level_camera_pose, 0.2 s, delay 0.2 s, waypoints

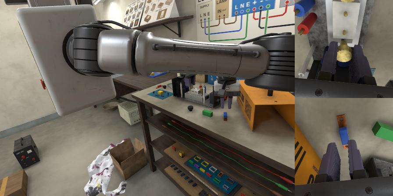R 294 334 623, 0 100 0, -92 0 39, 16. L 205 300 878, 0 100 0, -87 0 -49, 22. Base. Camera 395, -6 37 93, 99 16 0
R574583406500600500408500539016 L551575470500600500413500451022 B500500500

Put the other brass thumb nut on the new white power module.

R573583406500600500408500539016 L551577470500600500413500451000
